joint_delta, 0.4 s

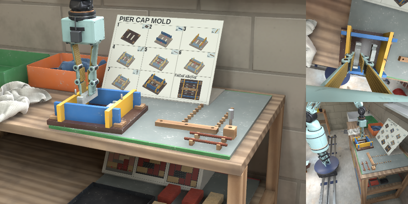R joints 57 39 114 0 27 -26, 409 -583 114, 0 0 -100, -51 -86 0, 20. Torso joints 162. Base. Camera -1164 -519 603, 93 -17 -33, -19 -98 -2

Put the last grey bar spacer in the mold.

R502508503508488489489
